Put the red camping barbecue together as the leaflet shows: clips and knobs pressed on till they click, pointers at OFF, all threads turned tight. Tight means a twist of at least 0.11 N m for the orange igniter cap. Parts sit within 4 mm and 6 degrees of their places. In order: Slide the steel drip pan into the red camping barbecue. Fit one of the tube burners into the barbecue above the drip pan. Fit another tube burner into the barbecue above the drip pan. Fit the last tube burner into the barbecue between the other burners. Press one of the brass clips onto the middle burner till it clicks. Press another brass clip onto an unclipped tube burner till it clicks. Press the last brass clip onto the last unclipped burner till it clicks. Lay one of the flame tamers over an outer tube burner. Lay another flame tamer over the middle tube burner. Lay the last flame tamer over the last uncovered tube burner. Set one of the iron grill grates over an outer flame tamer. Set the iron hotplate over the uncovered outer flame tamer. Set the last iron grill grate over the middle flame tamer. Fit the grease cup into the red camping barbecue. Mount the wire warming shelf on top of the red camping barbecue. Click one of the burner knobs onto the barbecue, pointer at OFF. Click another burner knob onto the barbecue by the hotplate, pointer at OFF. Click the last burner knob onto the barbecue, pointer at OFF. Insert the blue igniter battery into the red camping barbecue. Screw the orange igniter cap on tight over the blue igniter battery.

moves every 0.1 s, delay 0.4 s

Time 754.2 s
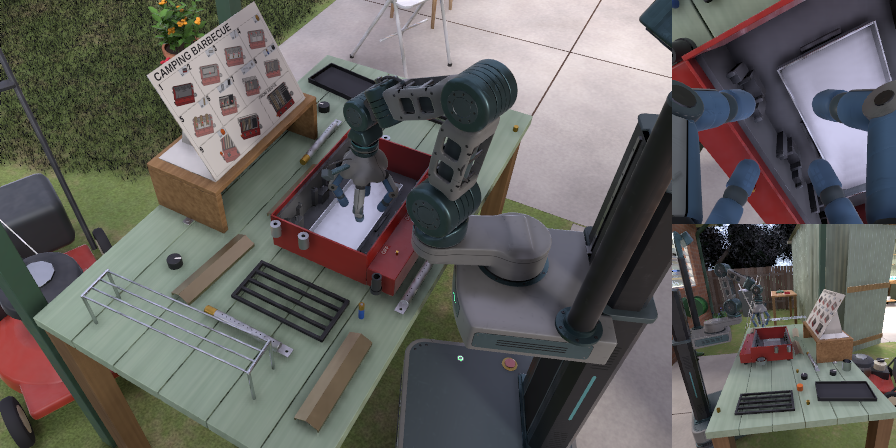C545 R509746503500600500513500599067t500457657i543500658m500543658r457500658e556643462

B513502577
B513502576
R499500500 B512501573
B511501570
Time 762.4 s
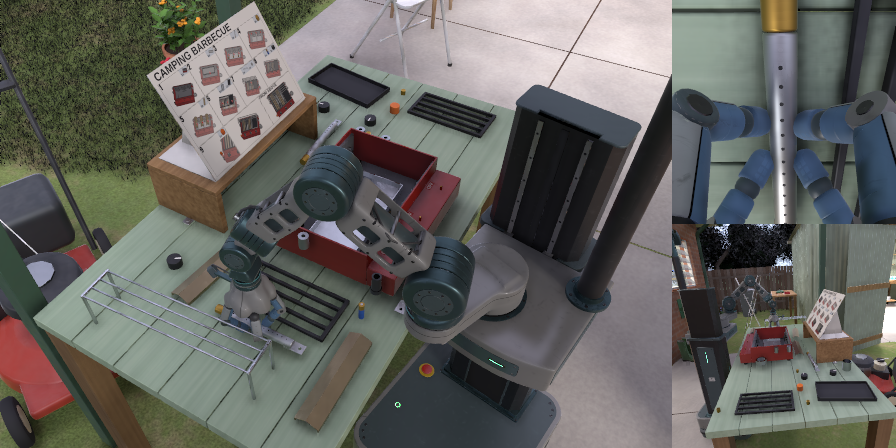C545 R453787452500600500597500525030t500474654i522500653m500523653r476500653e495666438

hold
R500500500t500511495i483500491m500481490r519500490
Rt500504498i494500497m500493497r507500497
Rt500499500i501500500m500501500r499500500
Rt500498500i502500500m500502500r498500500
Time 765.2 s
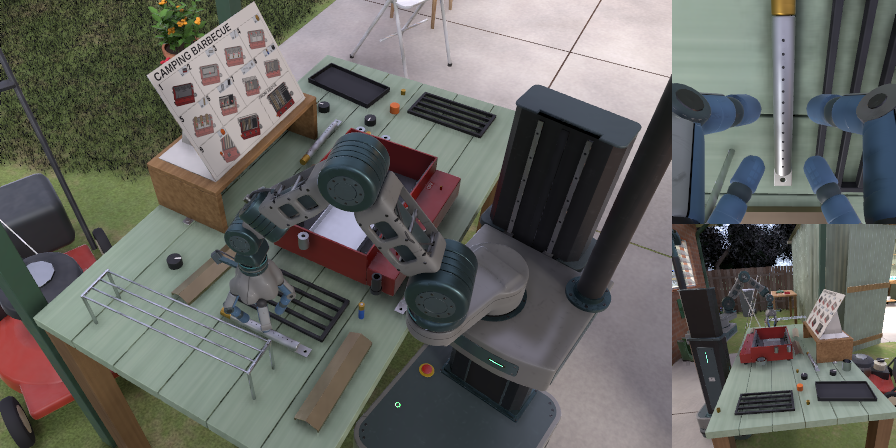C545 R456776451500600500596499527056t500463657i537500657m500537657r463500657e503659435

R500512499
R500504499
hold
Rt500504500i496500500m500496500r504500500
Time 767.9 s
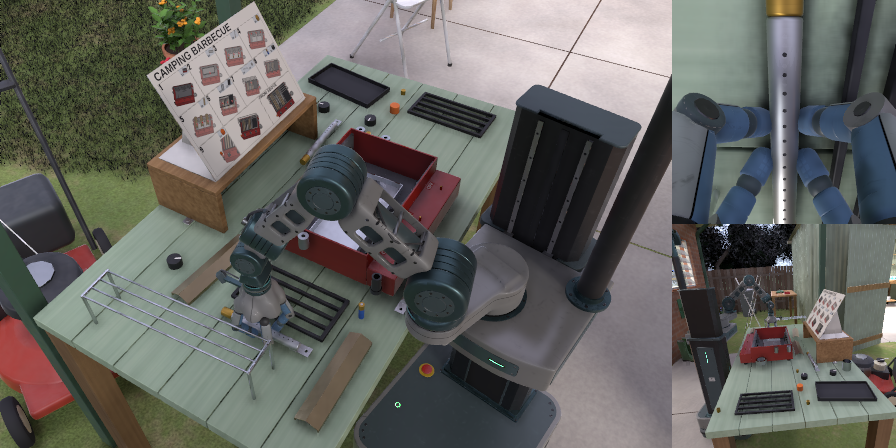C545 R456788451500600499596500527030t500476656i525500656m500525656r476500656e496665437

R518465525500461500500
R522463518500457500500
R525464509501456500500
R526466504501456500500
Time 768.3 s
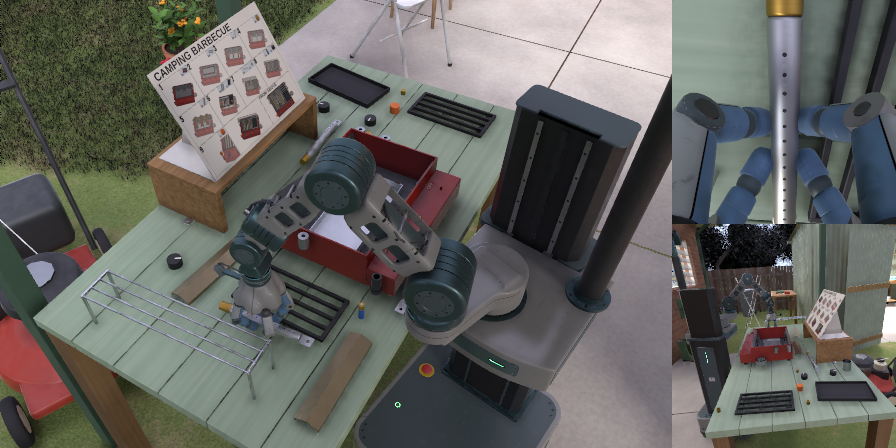C545 R458777456500600500587501549030t500476656i525500656m500525656r476500656e503658439

R527468503500456499500
R528471505500456499500
R528475509500456499500
R527479515501456499500
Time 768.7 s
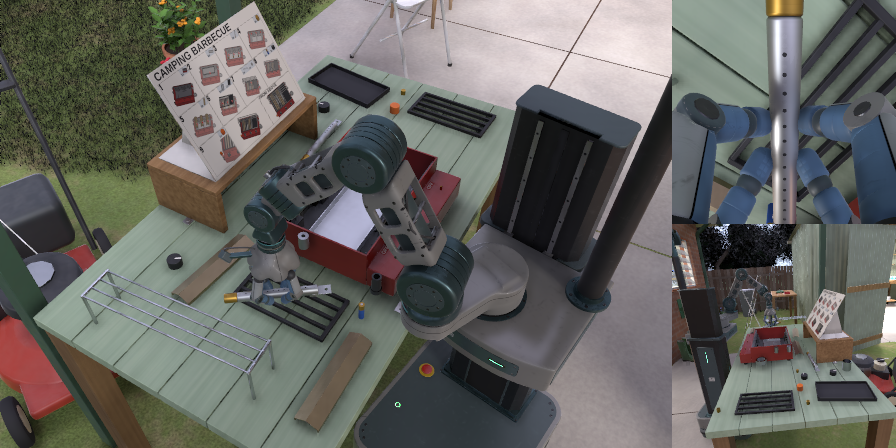C545 R468762461499600500541500591030t500476656i525500656m500525656r476500656e517648437

R525484523501456499500
R524488530500456499500
R521493535500456499500
R518496539500456499500
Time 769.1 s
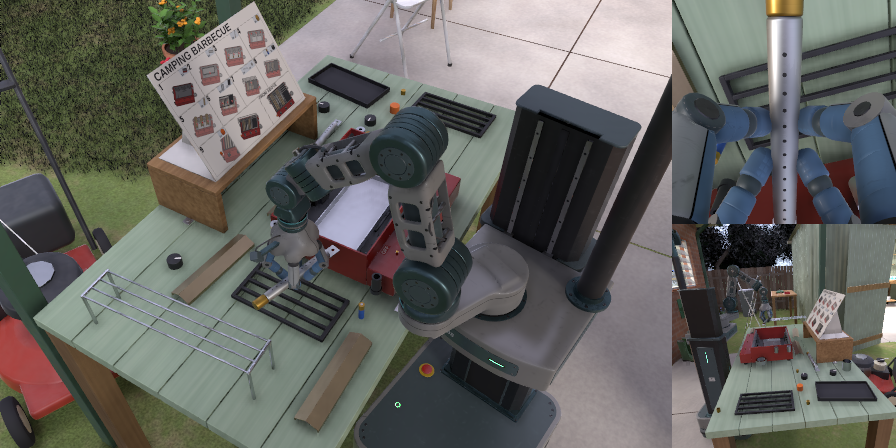C545 R479752464499600500485500599030t500476656i525500656m500525656r476500656e530644434

R515499543500456499500
R514501546501457499500
R512503549501457500500
R511504551501458500500
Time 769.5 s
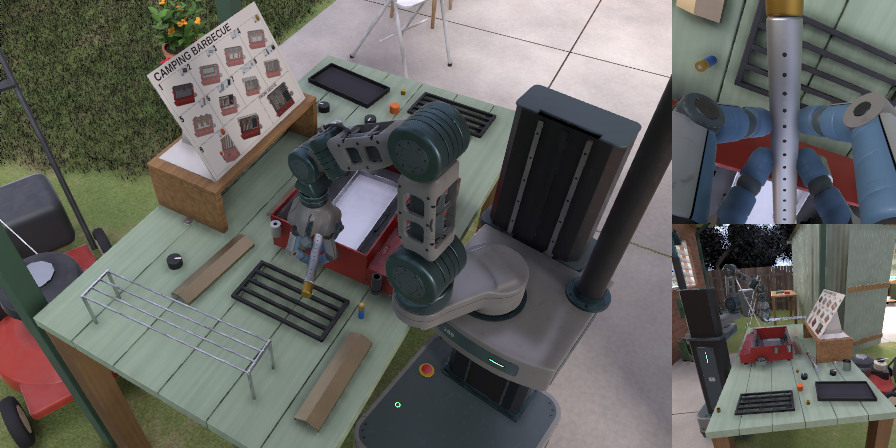C545 R489747480499600500423499564030t500476656i525500656m500525656r476500656e533643438

R509506550500462500500
R507508544501469500500t500520490m500467480
R504512527501480500500
R501515510501491500500
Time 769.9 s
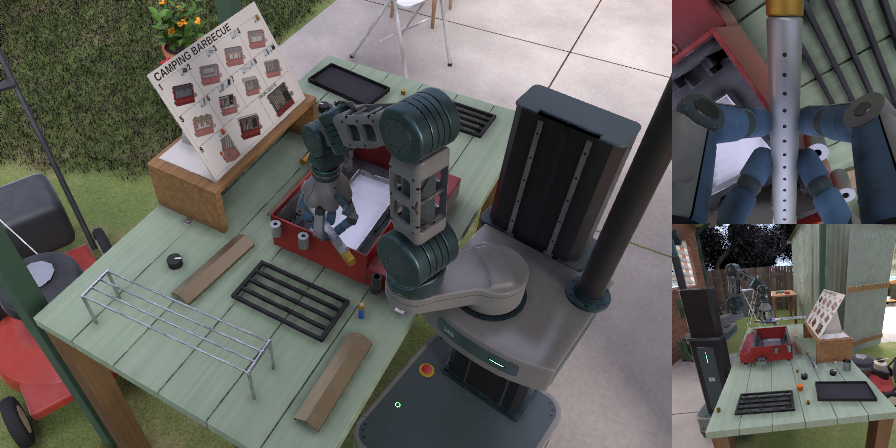C545 R493748498499600500401499514030t500476656i525500656m500525656r476500656e529643452

R499510501
R500503500
hold
hold
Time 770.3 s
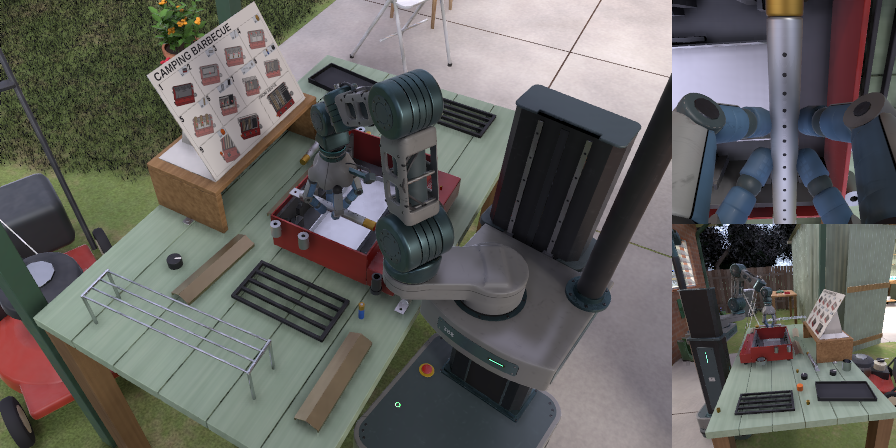C545 R495753513499600500403499475030t500476656i525500656m500525656r476500656e525645464

R500510500
R500521500500500499500
R500528500
R500528500500501499500
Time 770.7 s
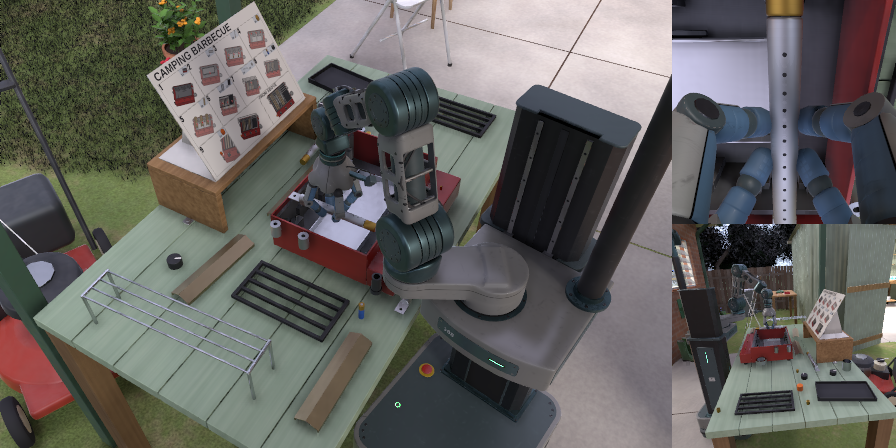C545 R495755513499600501403499474030t500476656i525500656m500525656r476500656e525645464

R500524499
R500518500e492508508
R500514500
R500513499
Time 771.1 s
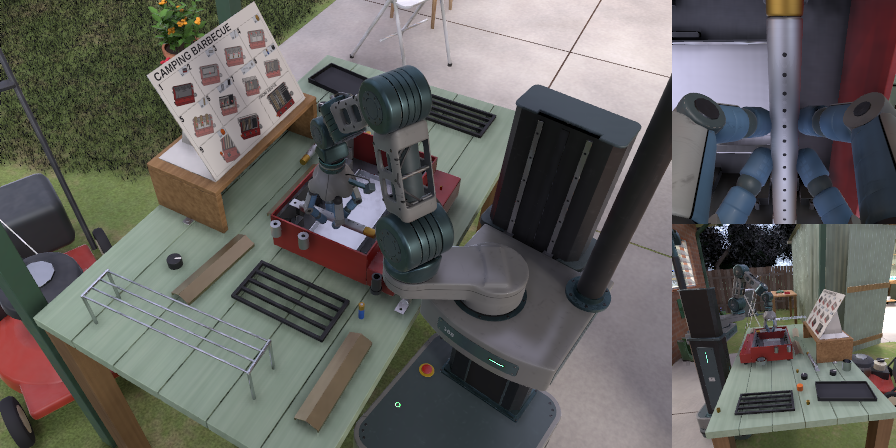C545 R495765513501600500403501475030t500476656i525500656m500525656r476500656e521648471

R500512500
R500511500
R500507499
R500502500
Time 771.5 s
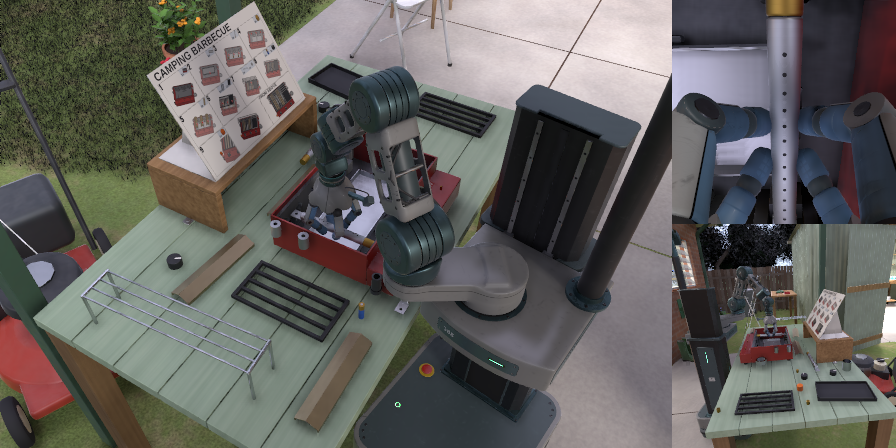C545 R495772513501600501403501475030t500476656i525500656m500525656r476500656e518651475

hold
hold
Rt500510495i482500491m500482491r517500492
Rt500499500i499500500m500499500r499500500
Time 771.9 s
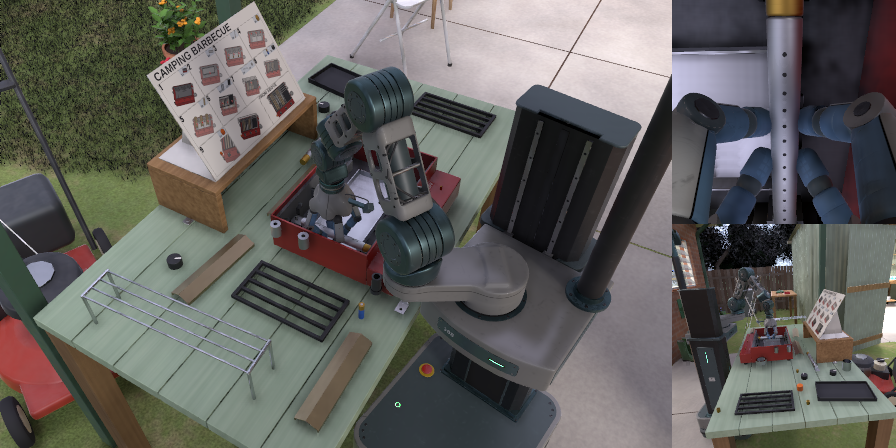C545 R495776513501600501403501475030t500476656i525500656m500525656r476500656e517652477

Rt500498500i502500500m500502500r498500500
Rt500496500i504500500m500504500r496500500
R500501500t500494500i506500500m500507500r493500500
Rt500492501i508500500m500508500r492500500
Rt500493501m500506501r493500501
Rt500497501i503500501m500503501r496500501
R500493500m500500501r499500501
R500482500
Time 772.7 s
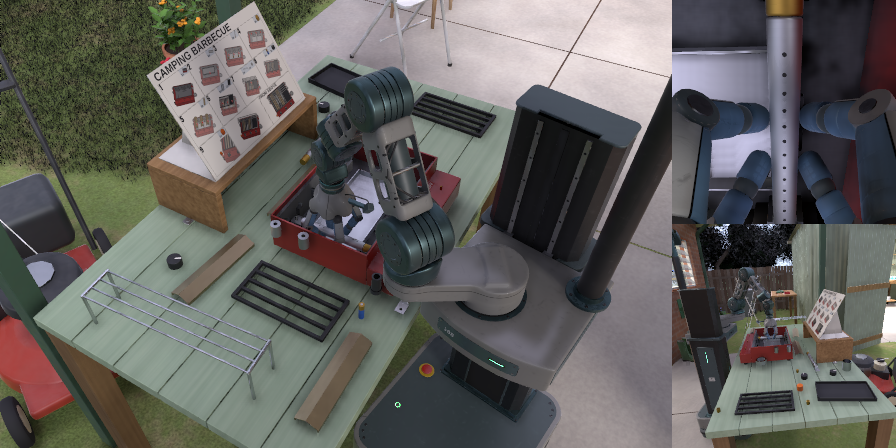C545 R495776513501600501403501475044t500469656i532500657m500532657r469500656e517652477

R500469500
R500458500
R496457496
R489464489500501500500
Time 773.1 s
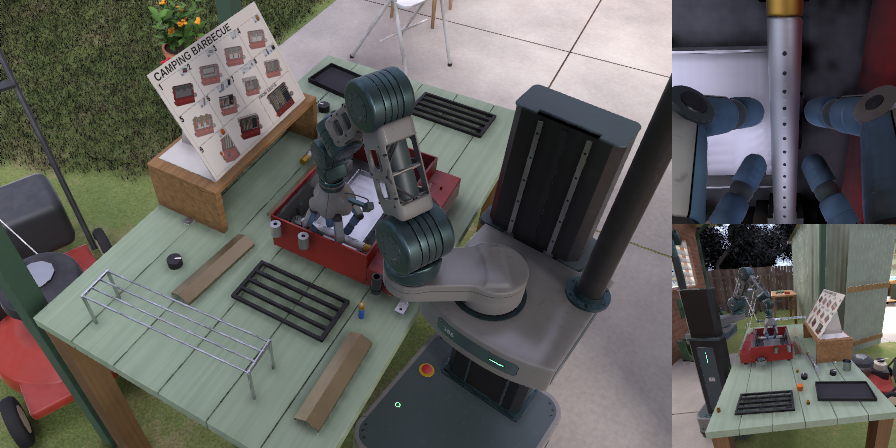C545 R495772513501600501403501475050t500466657i535500658m500535658r466500657e518651474

R479474479499503500500t500488500i512500500m500512500r488500500
R471482470499507500500t500476500i524500500m500524500r476500500
R465486465500510500500t500466500i533500500m500534500r466500500
R464488463500511500500t500475500
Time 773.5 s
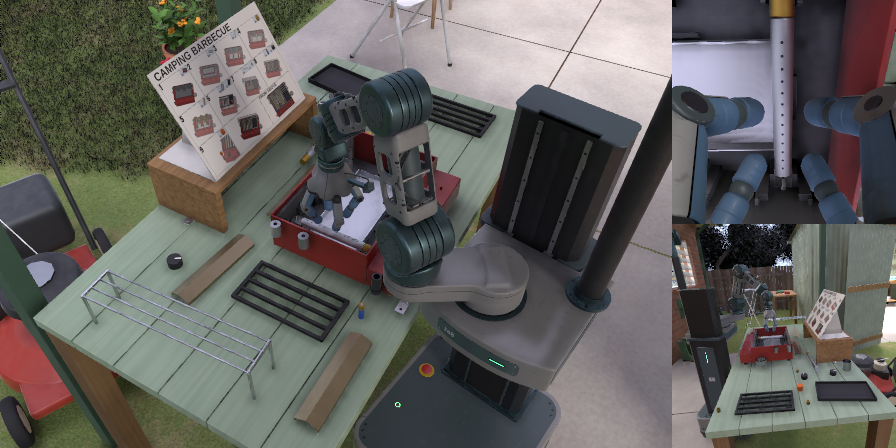C545 R493756511500600501403501476049t500466657i535500658m500534658r466500657e523646463

R464490463500512500500i516500499
R464493462499513500500
R463495462499513501500
R463496462500513501500
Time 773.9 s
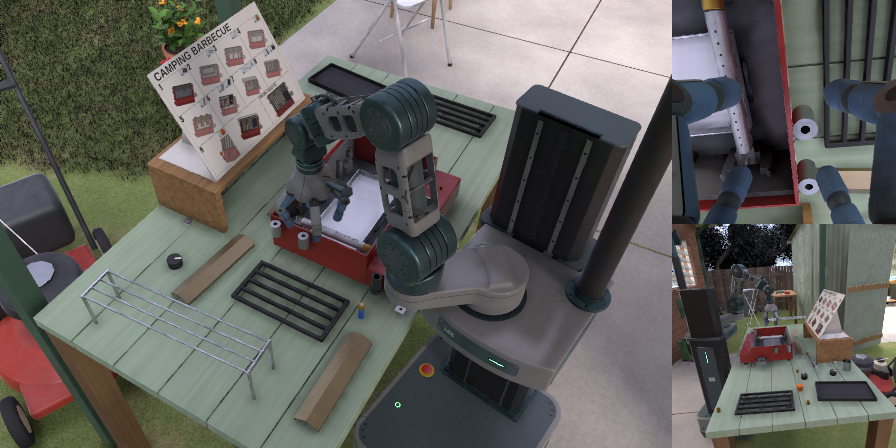C545 R480749497501600501401501489109t500435658i563500658m500563658r437500658e522645453

R464497461500513500500
R464499461499513500500
R465500463499512501500
R467500464500511501500
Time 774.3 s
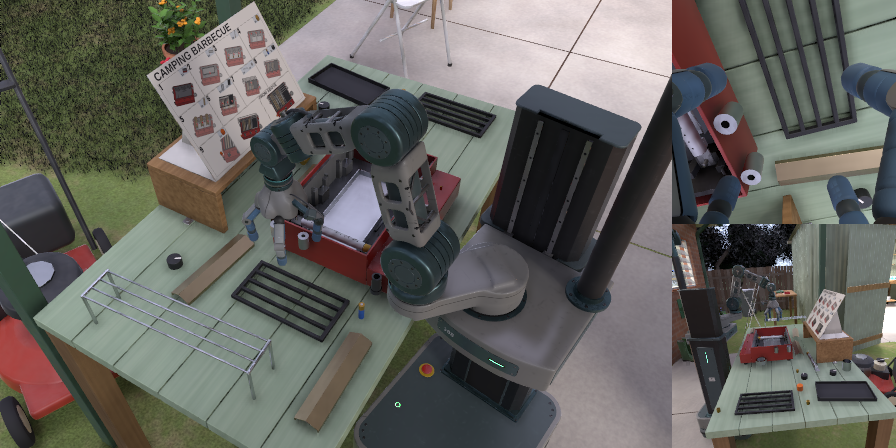C545 R463746478501600501401501511119t500431658i570500657m500569658r431500658e518646446

R472499470500509501500
R479498478500506501500
R488498488
R495499495
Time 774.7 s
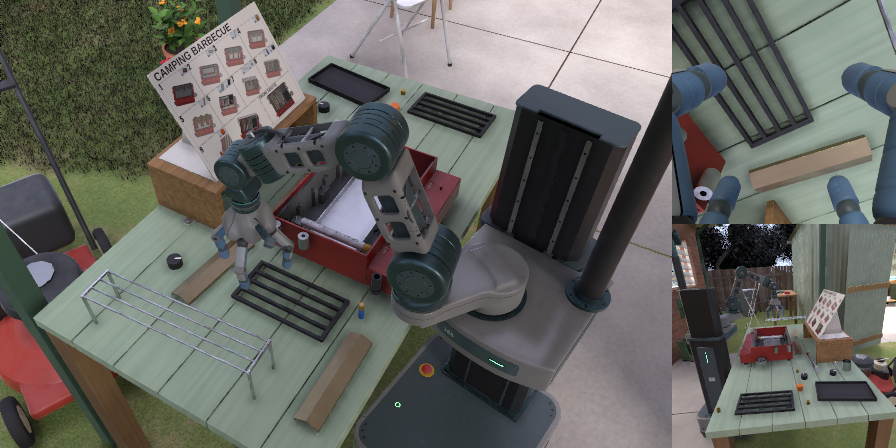C545 R449746462501600500404501528120t500431658i570500657m500569658r431500658e510649441

R499500499
hold
hold
hold
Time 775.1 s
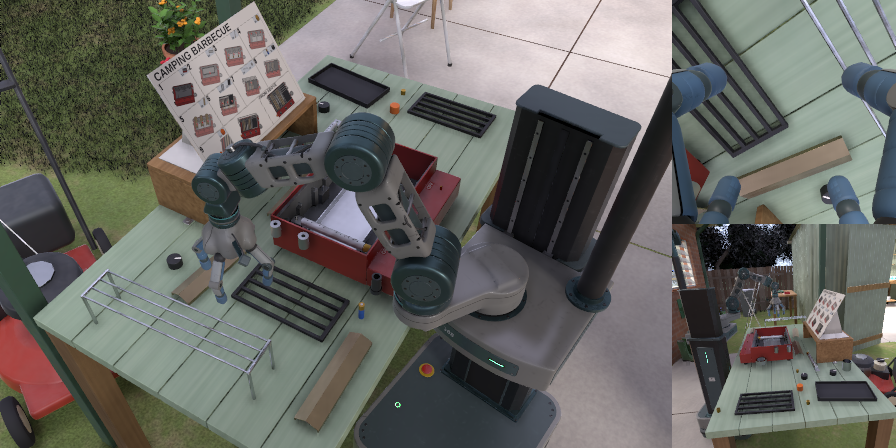C545 R444745457500600500405500531120t500431658i570500657m500569658r431500658e507651439

R500500500
B495500502
B485500505
B474500508
B464500512
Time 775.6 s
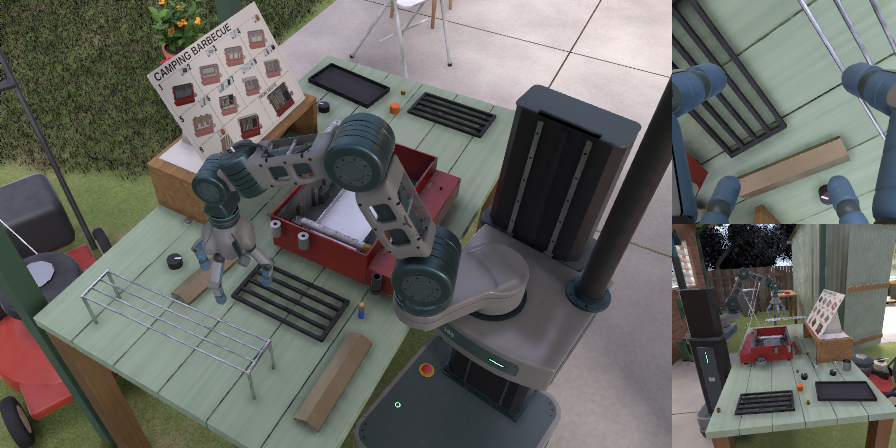C545 R444745458500600500405500531120t500431658i570500657m500569658r431500658e507651439

B456499515
B449499517
B443499517
B438499518
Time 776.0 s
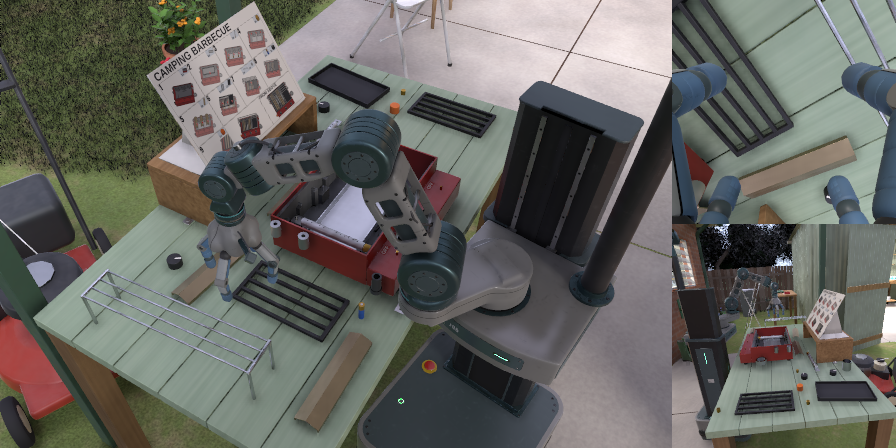C545 R449745462500600500405500530120t500431658i570500657m500569658r431500658e515651446

B435499520
B434499520
B435499520
B438499519
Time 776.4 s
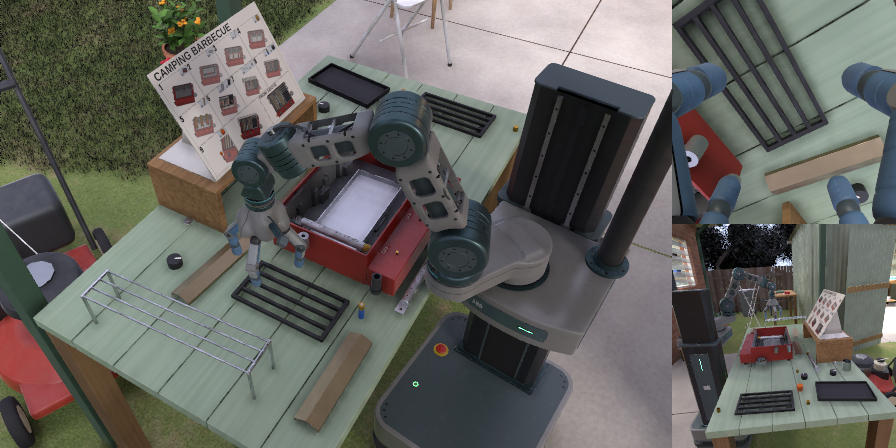C545 R467745475500600500403500524120t500431658i570500657m500569658r431500658e531651461

B443499518
B449499516
B456499514
B464499510
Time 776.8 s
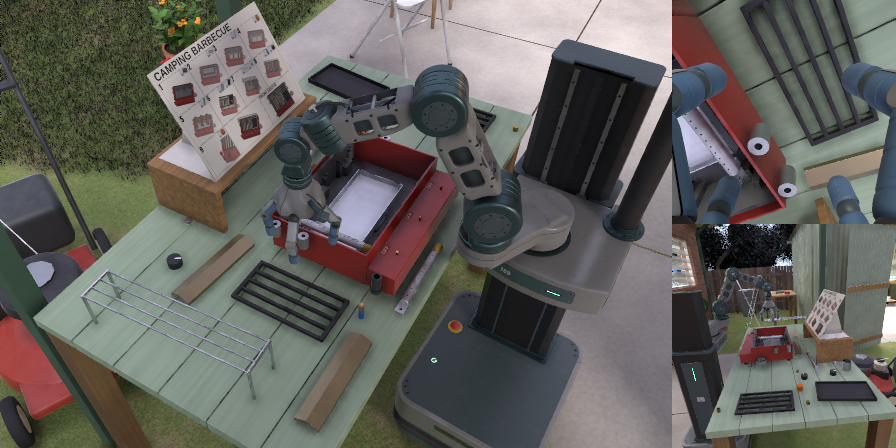C545 R482745488500600500402500518120t500431658i570500657m500569658r431500658e549651480

B473500507
B484500503
B494500501
B498500494
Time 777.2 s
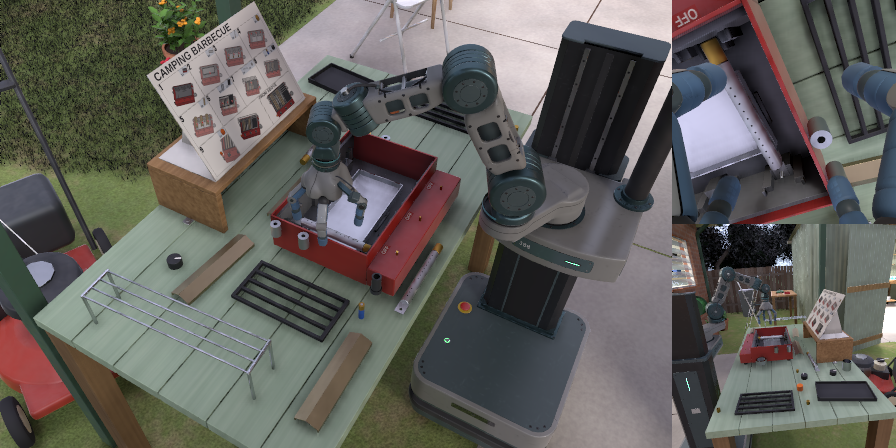C545 R495745500500600500401500514120t500431658i570500657m500569658r431500658e561651494

B496500483
B492500470
R500499503 B488500459
B485500449
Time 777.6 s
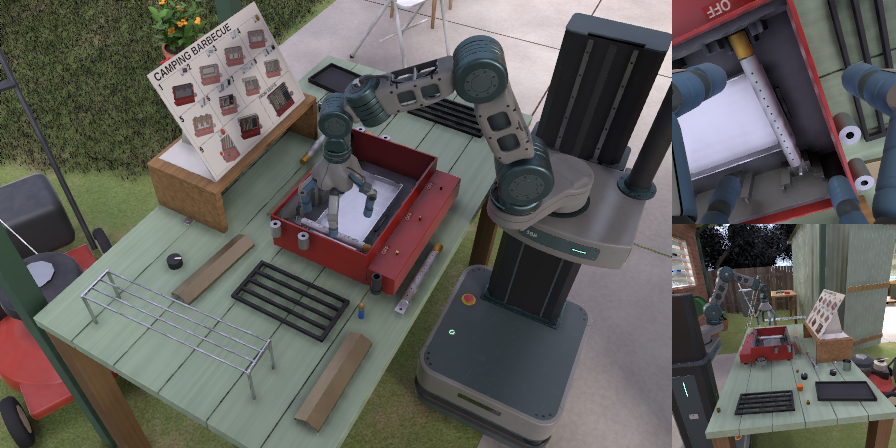C545 R498745504500600500401500513120t500431658i570500657m500569658r431500658e563651498

R500500501 B483501441
R500500501499501500500 B481501434
B479501430
R501500501500500500500 B478501426
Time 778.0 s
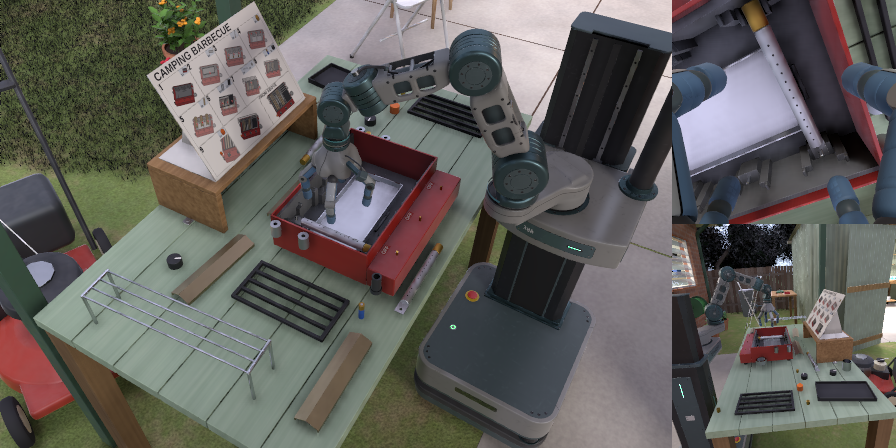C545 R498745525500600500403500525120t500431658i570500657m500569658r431500658e563651511

B478502422
B478502421
B478502425
B478501429
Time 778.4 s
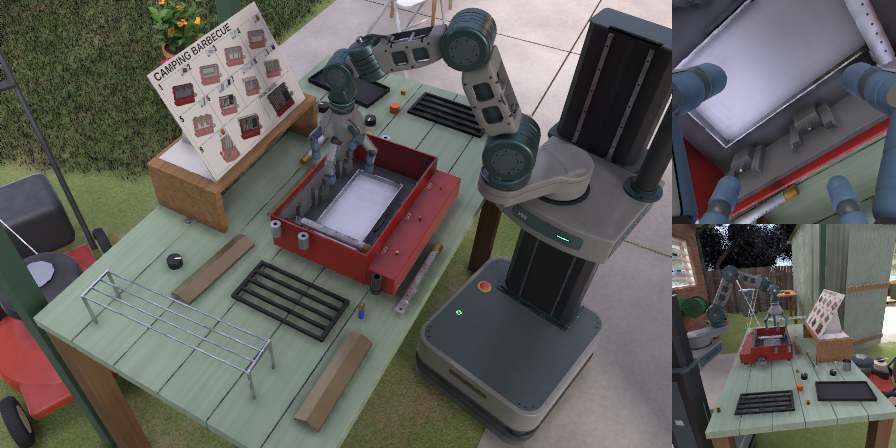C545 R505745562500600500411500545120t500431658i570500657m500569658r431500658e565651534

B480501434
B482501439
R499500499 B485501447
B487501457
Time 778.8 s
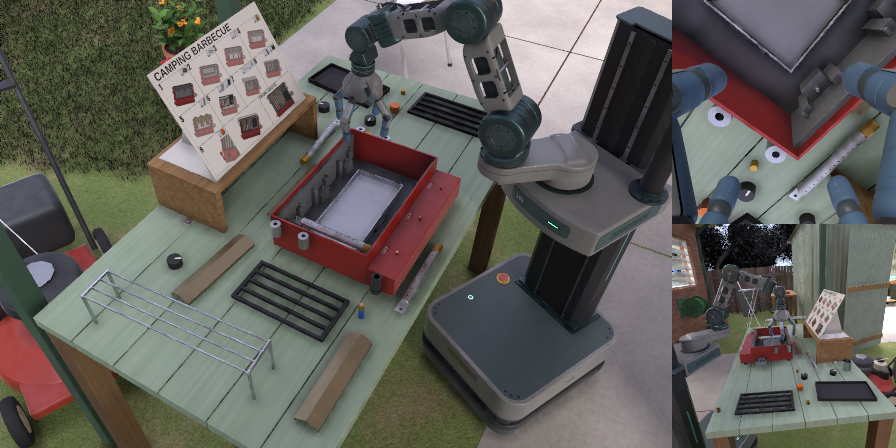C545 R519745596500600500422500562120t500431658i570500657m500569658r431500658e573651559

B490501468
B494500480
R499500499 B497500491
R498500498
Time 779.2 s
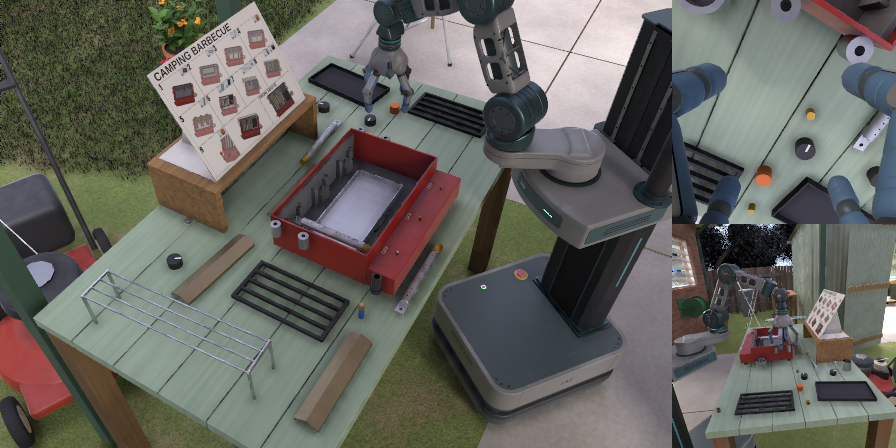C545 R538745624500600500435500576120t500431658i570500657m500569658r431500658e583651575

hold
hold
hold
R488502497500503500500
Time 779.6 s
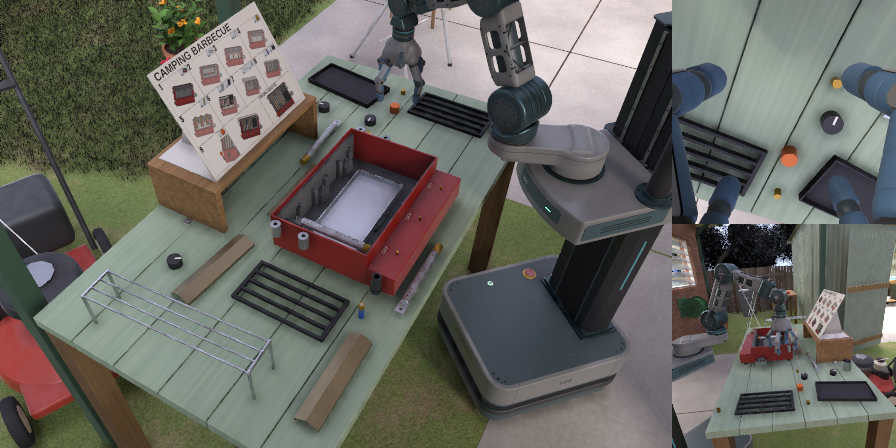C545 R543745629500600500438500579120t500431658i570500657m500569658r431500658e585651578

R474504494500506500500
R460506490500509500500
R452507489500511500500
R448508488500513500500
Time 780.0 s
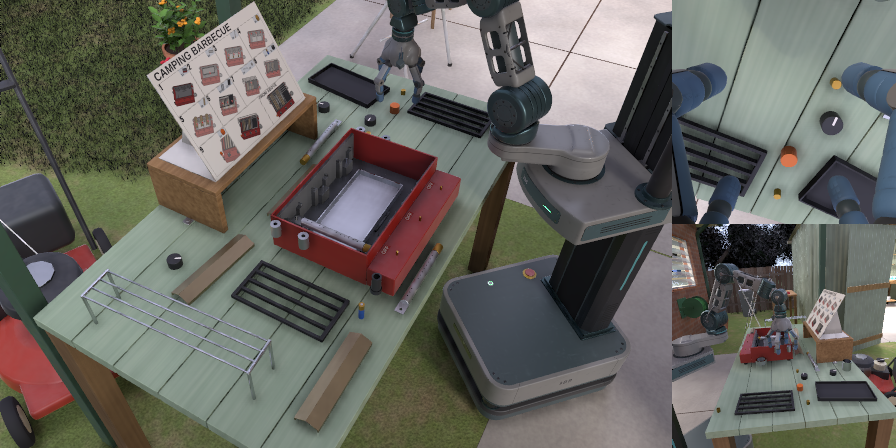C545 R542745628500600500439500579120t500431658i570500657m500569658r431500658e584651578

R447510488500513500500
R447511488501513501500
R448512488501512501500
R451514488500509501500
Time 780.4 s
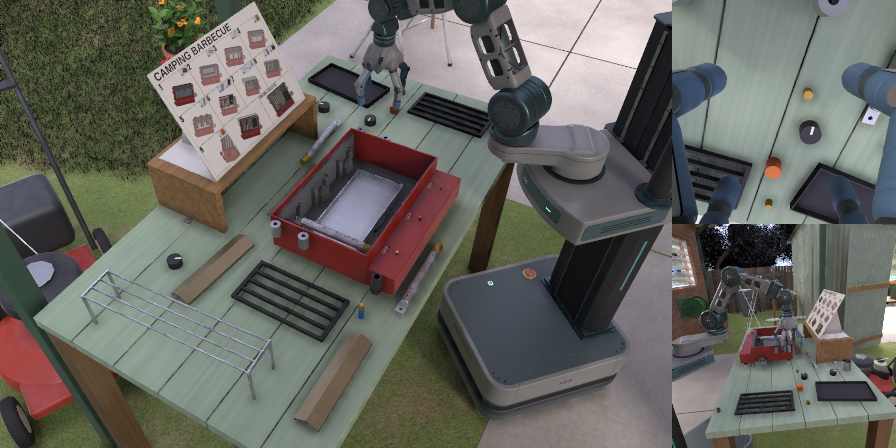C545 R525748624501600500451501587120t500431658i570500657m500569658r431500658e573658580

R458517490500507501500
R475519495
R491519499
R500512502
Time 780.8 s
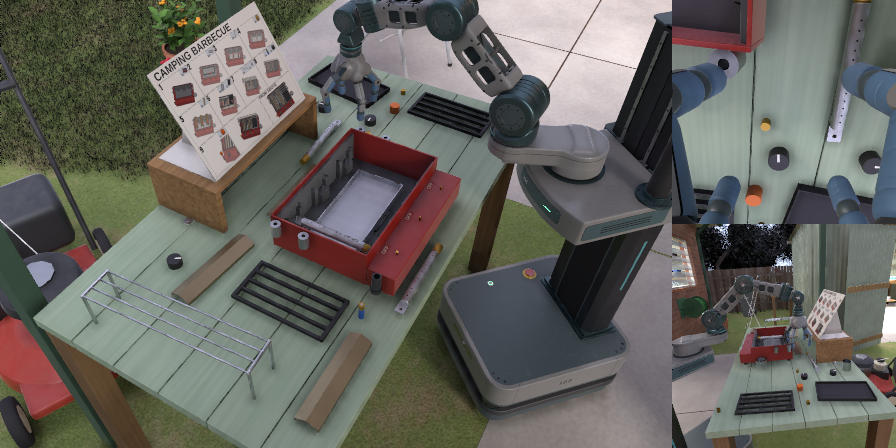C545 R503753618501600500468500595120t500431658i570500657m500569658r431500658e559671581

hold
hold
hold
hold
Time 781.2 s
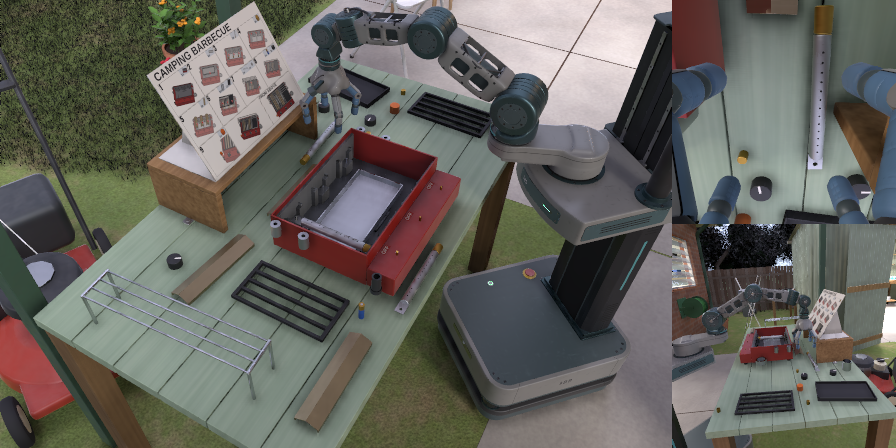C545 R494760616501600500472500596120t500431658i570500657m500569658r431500658e554678582

R500500500
R501506502t500489500i511500500m500511500r489500500
R503515506500499500500
R505524510
R504528510500499501500
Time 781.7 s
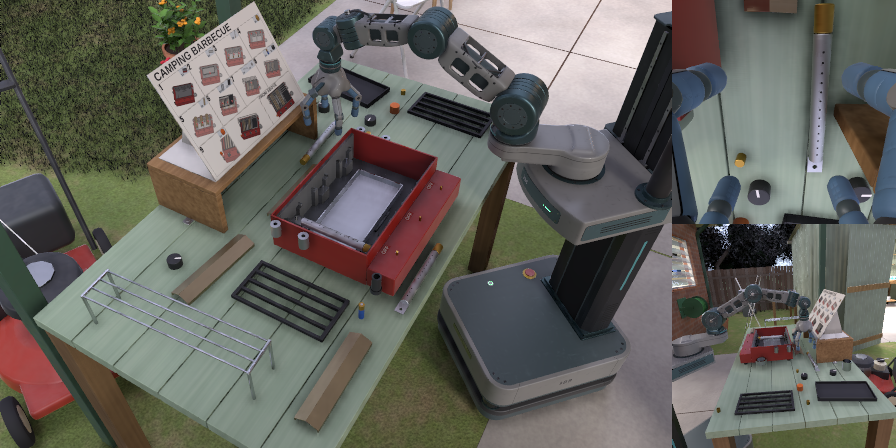C545 R494761616500600500472500596120t500431658i570500657m500569658r431500658e555678582

R502530507
R499528504500499500500
R497527502
R495526502
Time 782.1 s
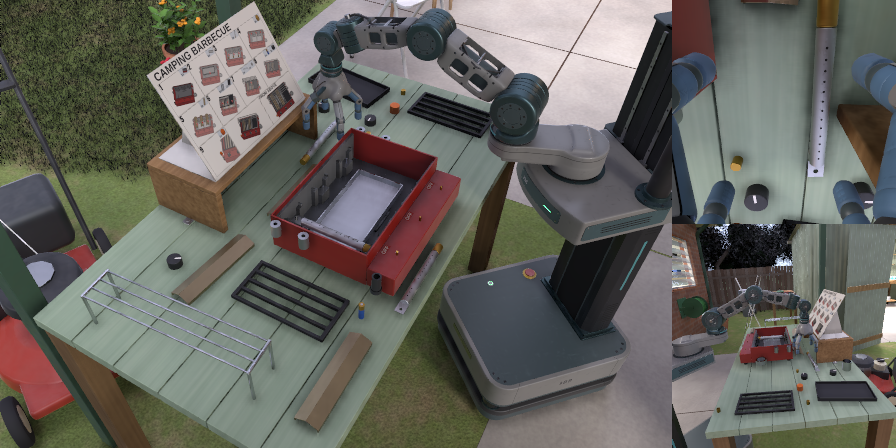C545 R495768619500600500471500596140t500420658i580500657m500579658r421500658e554681585

R496524503
R496521503
R498515501500500501500t500505500i495500500m500496500r504500500
R501508499500500502500
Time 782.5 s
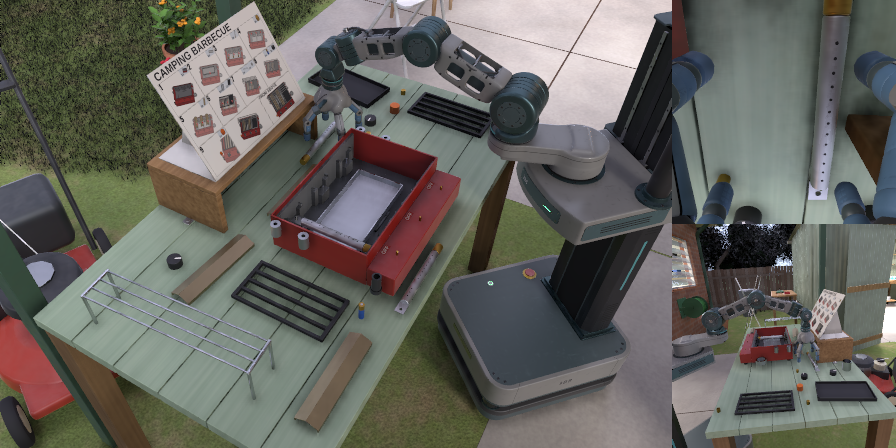C545 R494780620500600500470500595141t500420658i580500657m500580658r420500658e552689587

R504502498501500502500t500501500i498500500m500499500r501500500
R504500497501500502500t500507501i488500502m500489502r512500502
R502500498501500502500t500514501i477500501m500478501r523500501
R499500500501500502500t500524500i463500499m500463499r538500499
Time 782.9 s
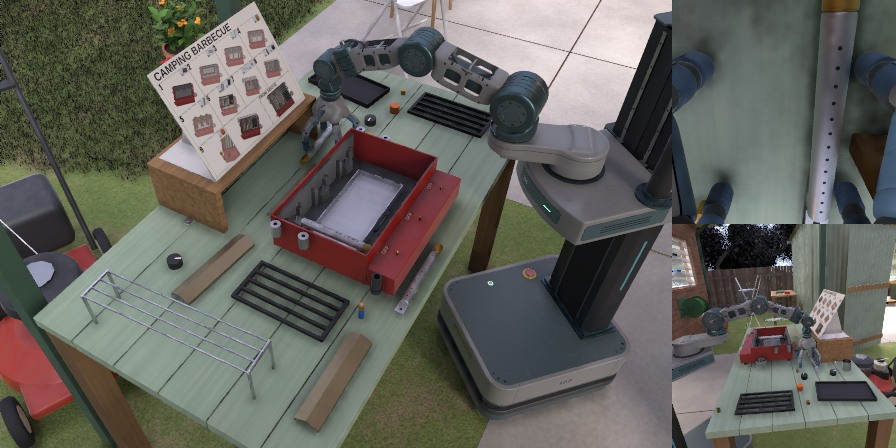C545 R493788621500600500470500595137t500422658i578500657m500579658r421500658e551693588

R496501501501500502500t500524499i461500496m500461496r542500496
R495502501501500502500i473500496m500472496
R496502502501500503500t500502499i507500499m500507499r496500499
R496501503501500503500i519500501m500516501
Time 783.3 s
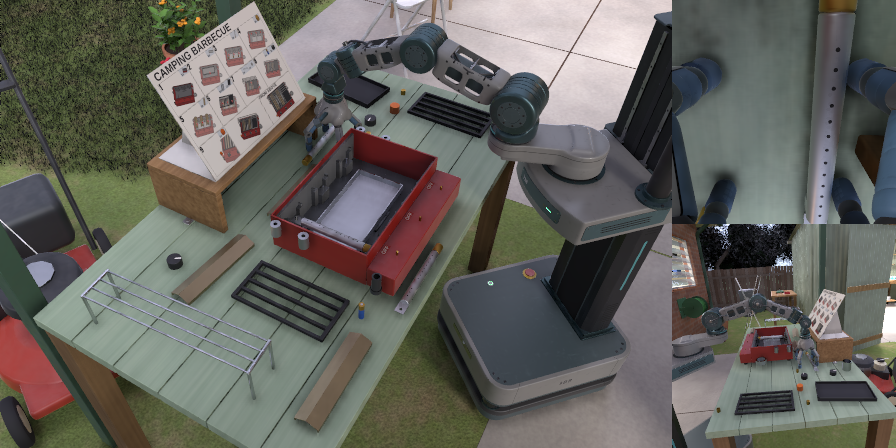C545 R494788621497600502470498595103t500437659i558500659m500559659r437500659e552690587

R495501503501500503500t500503500i513500501m500511501r489500502
R495502502502500502500t500506500i502500500
R496502503502500502500t500510500i495500500m500495500r504500501
R495502503501500503500t500505500m500495500
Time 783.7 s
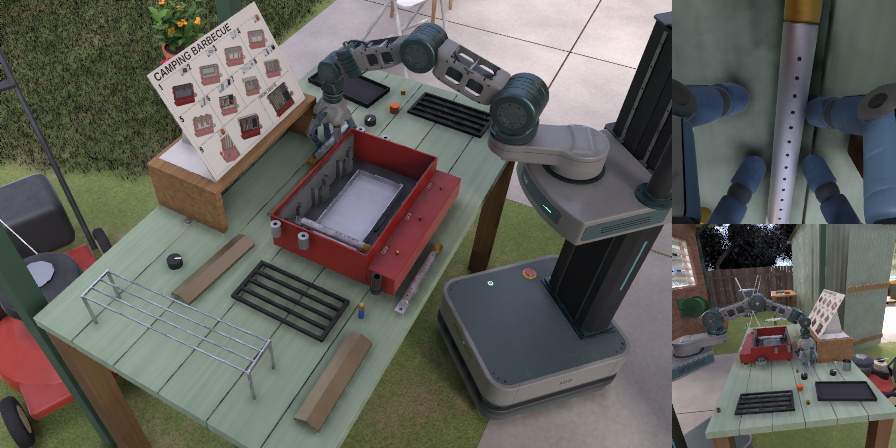C545 R493788621494600502470496595072t500449657i541500657m500541657r459500656e552690587

R494503503501500503500t500510500i489500500m500489500r512500500
R495503502t500505500i489500500m500495500
R494504501501499503500t500512500i488500500m500488500r504500500
R494504502501499503500t500505500i490500500m500495500r496500500
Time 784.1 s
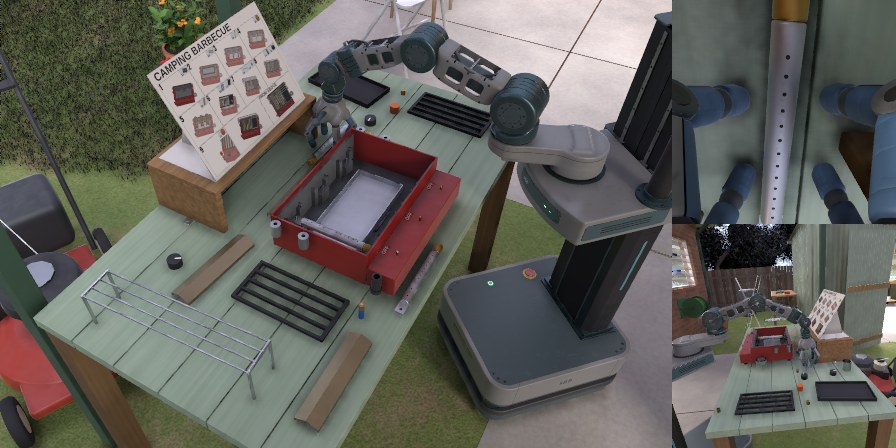C545 R491787623491600504471494595070t500456657i547500657m500546657r453500657e552690587

R495504501501500503500t500505500i496500500m500495500
Rt500497500i496500500m500495500
Ri496500500m500495500
Rm500495500
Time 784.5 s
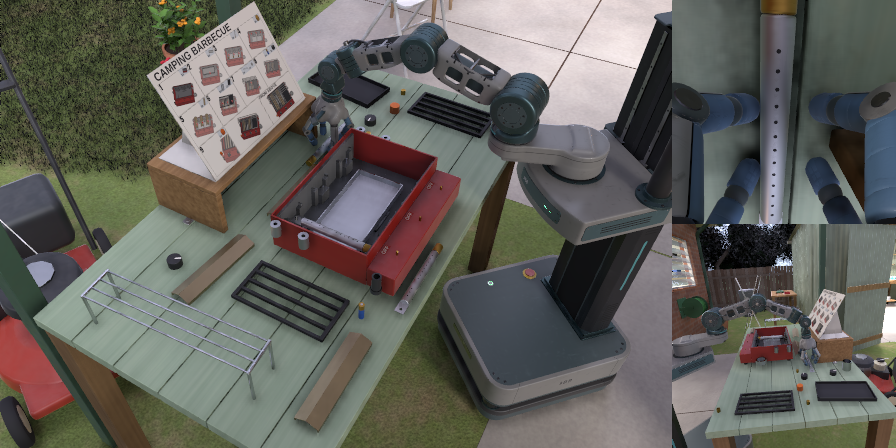C545 R490787623490599505471492595053t500465657i536500657m500537658r458500657e551690587

Ri496500500m500495500
Ri496500500m500495500
Ri496500500m500495500
Ri496500500m500495500
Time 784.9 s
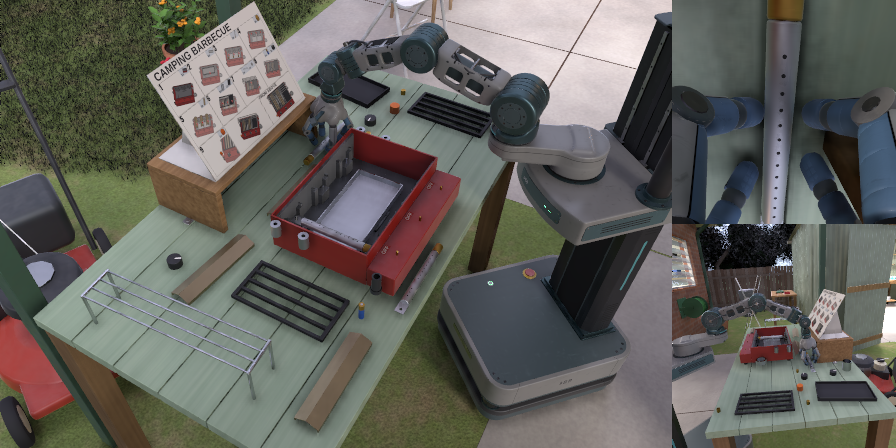C545 R489787623488599506471491595047t500465657i531500657m500531658r455500656e551690586

Ri496500500m500495500
Ri496500500m500495500
Ri496500500m500495500
Ri496500500m500495500
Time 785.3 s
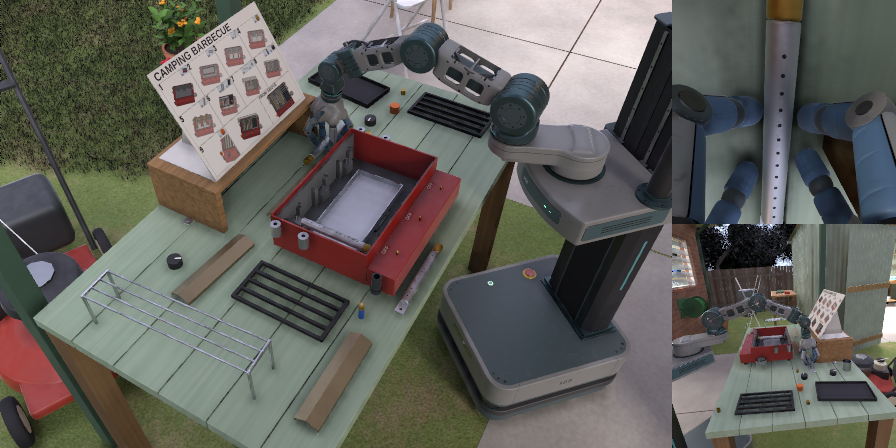C545 R489787623488599506471490595042t500464657i526500657m500526658r455500656e551690586

Ri496500500m500495500
Ri495500500m500495500
Ri501500500m500495500
Rm500494500
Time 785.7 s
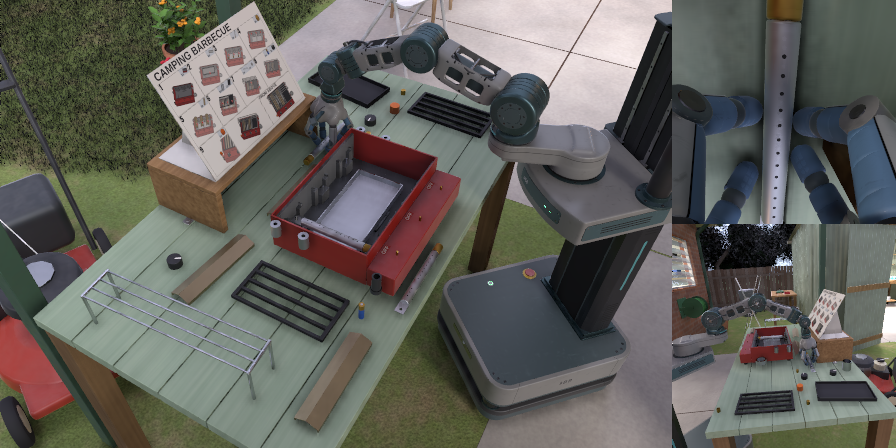C545 R489787623488599506471490595037t500464657i522500657m500520658r455500656e551690586

Rt500499500i499500500m500498499r499500501
Rt500509497i484500493m500487492r514500497
Rt500519493i471500484m500475483r528500492
Rt500525489i466500477m500468476r538500485
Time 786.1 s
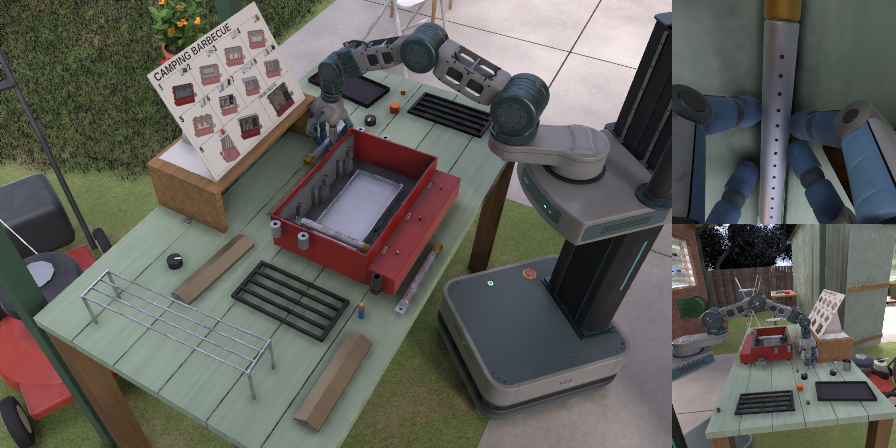C545 R489787623488599506471490595032t500464657i519500657m500515658r455500656e551690586

Ri471500480m500470478r534500487
hold
hold
Rt500517493i478500486m500477485r525499491
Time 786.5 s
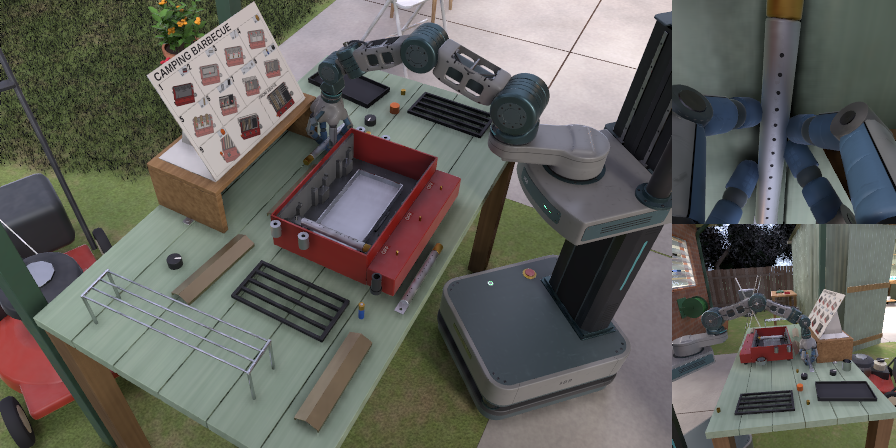C545 R489788624488599506471490595025t500467656i513500655m500511656r460500656e552690586

Rt500512496i484499491m500483490r518499495
Rt500509497i488499494m500487493r513499497
Rt500507498i491499496m500490495r510499498
R500503500499499500500t500504499i495500498m500495498r505499499
R502503499499499499500t500501500i499500500m500499500r501500500
R503503499t500498500i501500500m500501500r498500500
R504503498498500498500t500496500i503500499m500503499r496500500
R505503497t500499500i500500499m500500499r499500500
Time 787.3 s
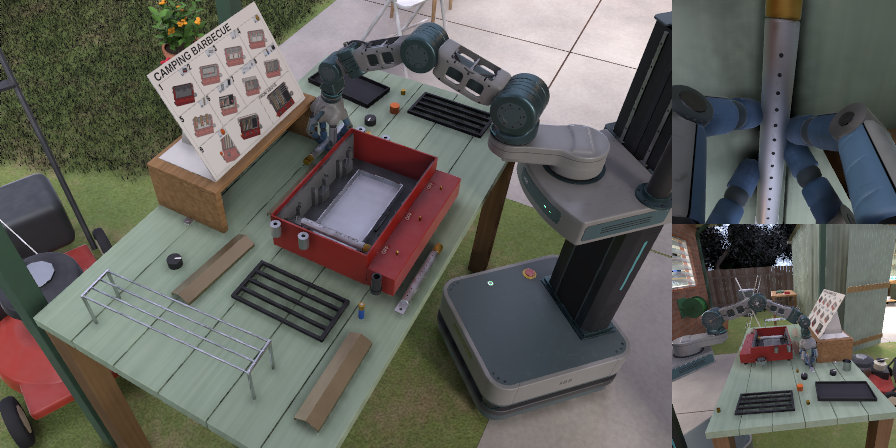C545 R489788623488599506471490595027t500466656i514500656m500512656r460500656e552690587

R505502497499500498500t500498500i502500499m500502499r497500500
R505502497499500498500t500488500i522500500m500521500r486500501
R504502497499500498500t500475500i542500500m500544499r473500501
R505502498499500498500t500482500i532500500m500532500r480500501
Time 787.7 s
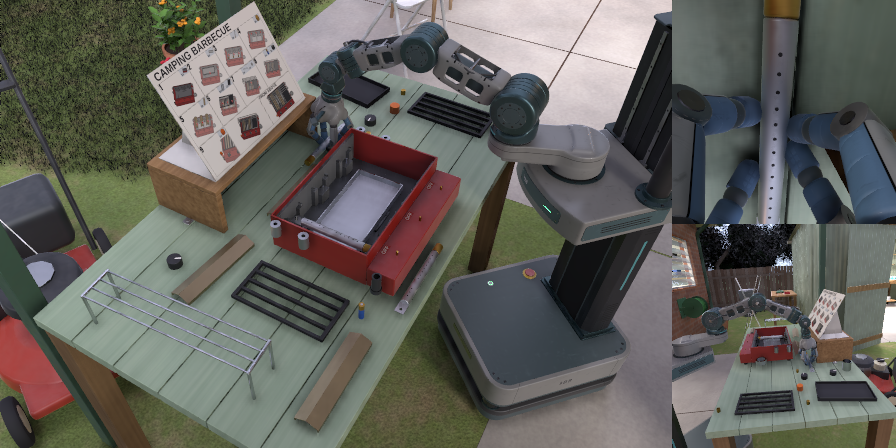C545 R490788623490599505471492595032t500463656i516500656m500514657r458500656e552690587

R505502498499500498500t500475500i526500501m500527500r470500500
R505502498498500498500t500488500i510500501m500511501r476500499
R504502498498500498500t500490501i512500501m500513501r471500497
R504502498499500498500t500493500i514500500m500515500r473500495
